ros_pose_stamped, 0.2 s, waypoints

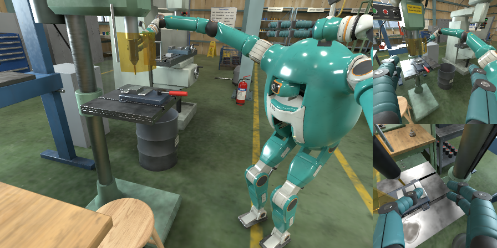R 633 -596 1106, 76 25 -60, 31 -95 -1, 45, tips 0 -31 145, 12 30 147, -12 30 146. L 338 78 1229, 24 -97 -7, -97 -24 -5, 126, tips 0 75 145, 12 -74 147, -12 -74 147. Camera 926 543 1241, -43 -79 -44, -88 47 3
right_pose: {position: {x: 0.6327, y: -0.5959, z: 1.1063}, orientation: {x: -0.884, y: -0.137, z: -0.441, w: 0.074}}
right_gripper: {position: 0.0446}
right_thumb: {thumb_x: 0.0000, thumb_y: -0.0313, thumb_z: 0.1453}
right_index: {index_x: 0.0115, index_y: 0.0304, index_z: 0.1466}
right_middle: {middle_x: -0.0115, middle_y: 0.0303, middle_z: 0.1463}
left_pose: {position: {x: 0.3384, y: 0.0782, z: 1.2291}, orientation: {x: 0.566, y: -0.463, z: 0.547, w: 0.406}}
left_gripper: {position: 0.1261}
left_thumb: {thumb_x: 0.0000, thumb_y: 0.0751, thumb_z: 0.1454}
left_index: {index_x: 0.0115, index_y: -0.0740, index_z: 0.1466}
left_middle: {middle_x: -0.0115, middle_y: -0.0740, middle_z: 0.1466}

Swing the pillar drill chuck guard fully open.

right_pose: {position: {x: 0.6224, y: -0.5755, z: 1.1073}, orientation: {x: -0.888, y: -0.110, z: -0.443, w: 0.061}}
right_thumb: {thumb_x: 0.0000, thumb_y: -0.0315, thumb_z: 0.1454}
right_middle: {middle_x: -0.0115, middle_y: 0.0306, middle_z: 0.1464}
left_pose: {position: {x: 0.3376, y: 0.0783, z: 1.2294}, orientation: {x: 0.566, y: -0.464, z: 0.548, w: 0.406}}
